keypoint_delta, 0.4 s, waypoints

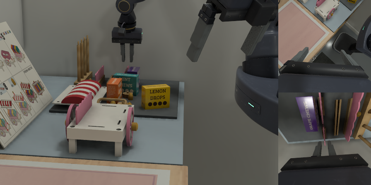R -39 342 1676, 2 97 24, -100 0 10, 20. L 141 129 719, -25 89 39, 85 0 53, 110. Base. Camera 444, 1 28 96, 100 -2 0

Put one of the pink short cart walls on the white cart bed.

R499541499 L500500500 B500500500
